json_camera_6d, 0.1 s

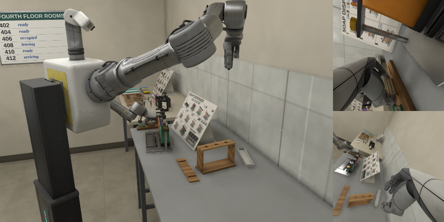R 261 -192 1108, 2 96 29, 23 -29 93, 32, tips 15 26 134, 26 74 135, 7 75 136, -11 44 71. L -111 92 1954, -10 57 81, -96 16 -23, 28, tips 13 -19 134, 16 -79 135, 7 -48 71, -11 -44 64. Base. Camera 1550, -3 -95 -30
{"right": {"position": [0.261, -0.192, 1.108], "rotation": [-0.972, -0.049, 0.229, 0.233, -0.290, 0.928], "gripper": 0.032, "thumb": [0.015, 0.026, 0.134], "index": [0.026, 0.074, 0.135], "middle": [0.007, 0.075, 0.136], "ring": [-0.011, 0.044, 0.071]}, "left": {"position": [-0.111, 0.092, 1.954], "rotation": [0.262, 0.802, -0.537, -0.960, 0.161, -0.228], "gripper": 0.028, "thumb": [0.013, -0.019, 0.134], "index": [0.016, -0.079, 0.135], "middle": [0.007, -0.048, 0.071], "ring": [-0.011, -0.044, 0.064]}, "base": [0.000, 0.000, 0.000]}

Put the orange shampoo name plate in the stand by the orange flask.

{"right": {"position": [0.261, -0.192, 1.108], "rotation": [-0.972, -0.048, 0.229, 0.233, -0.289, 0.928], "gripper": 0.032, "thumb": [0.014, 0.026, 0.134], "index": [0.026, 0.074, 0.135], "middle": [0.007, 0.075, 0.136], "ring": [-0.011, 0.044, 0.070]}, "left": {"position": [-0.111, 0.063, 1.946], "rotation": [0.263, 0.802, -0.536, -0.960, 0.163, -0.228], "gripper": 0.014, "thumb": [0.014, -0.037, 0.131], "index": [0.018, -0.062, 0.132], "middle": [0.007, -0.048, 0.068], "ring": [-0.011, -0.045, 0.062]}, "base": [0.000, 0.000, 0.000]}
